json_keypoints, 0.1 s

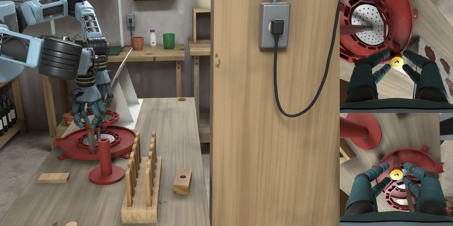R 337 -98 135, 0 0 -100, -83 55 0, 28, tips 19 -22 131, 19 22 131, -19 22 131, -19 -22 131. L 380 112 136, 0 0 -100, -40 92 0, 26, tips 19 21 131, 19 -21 131, -19 -21 131, -19 22 131. Base. Camera 387 -1365 596, 16 93 -33, 98 -18 -3
{"right": {"points": [336.8, -98.0, 255.5, 356.8, -111.4, 135.4, 316.5, -84.6, 135.5], "thumb": [18.5, -22.2, 131.1], "index": [18.6, 22.4, 131.4], "middle": [-18.6, 22.2, 131.4], "ring": [-18.6, -21.9, 131.2]}, "left": {"points": [380.0, 112.1, 256.4, 370.7, 132.9, 136.4, 389.1, 91.2, 136.5], "thumb": [18.5, 21.2, 131.2], "index": [18.6, -20.6, 131.1], "middle": [-18.6, -20.8, 131.3], "ring": [-18.6, 22.0, 131.2]}, "base": [0.0, 0.0, 0.000]}

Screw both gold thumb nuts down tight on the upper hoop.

{"right": {"points": [336.7, -98.0, 255.6, 366.9, -104.2, 135.6, 306.0, -91.8, 135.7], "thumb": [18.3, -28.9, 131.1], "index": [18.6, 29.5, 131.4], "middle": [-18.6, 29.3, 131.4], "ring": [-18.6, -28.8, 131.2]}, "left": {"points": [380.1, 111.9, 255.9, 360.6, 129.1, 136.0, 399.3, 94.4, 135.9], "thumb": [18.6, 23.9, 131.2], "index": [18.6, -24.4, 131.2], "middle": [-18.6, -24.4, 131.4], "ring": [-18.6, 24.4, 131.2]}, "base": [0.2, 0.2, 0.000]}
